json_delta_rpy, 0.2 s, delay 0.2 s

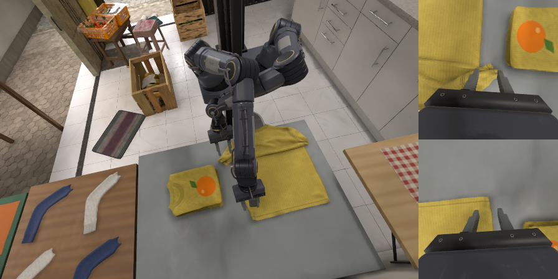R 698 -154 82, 36 0 -93, 0 -100 0, 42. L 436 -195 84, 47 0 -88, -1 -100 -1, 42. Base. Camera 866 -241 911, -53 -1 -85, 20 97 -14

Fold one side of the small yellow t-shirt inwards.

{"right": {"position": {"x": -0.2, "y": 0.8, "z": -1.4}}, "left": {"position": {"x": -0.3, "y": -1.4, "z": -0.4}, "rotation": {"roll": -0.3, "pitch": 0.1, "yaw": 0.5}}}
